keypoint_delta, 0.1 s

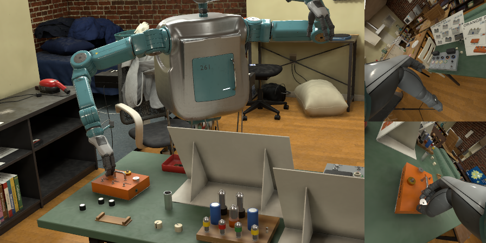R -327 744 1737, -1 100 0, 47 1 -88, 16, tips 18 32 124, 24 62 125, 6 64 125. L 516 316 1961, 0 100 0, -41 0 91, 96, tips 15 12 123, 21 -106 124, 4 -106 125. Base. Camera 807, -2 31 95, 100 6 0

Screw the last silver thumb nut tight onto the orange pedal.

R499501500512500488489500510t498509497i499495498m500493497 L499500500 B500500500
